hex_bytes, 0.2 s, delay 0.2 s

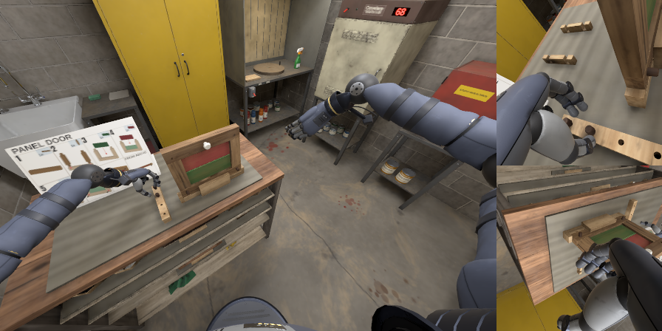R 197 345 545, -24 51 83, -59 60 -54, 69, tips 15 5 125, 21 89 125, 4 88 125, -13 89 122, -27 91 109. L -394 561 408, 16 99 -3, -24 1 -97, 34, tips 15 -22 124, 24 -71 125, 6 -71 125, -10 -40 66, -22 -39 60. Base. Head -5 46. Camera 672, 0 72 70, 100 0 0

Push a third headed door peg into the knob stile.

8008008008008008004A68008008008008008008008008008008008008008008007FE7F381280080C7FEA55800800800800800800800800800800800800800800800800800800800800
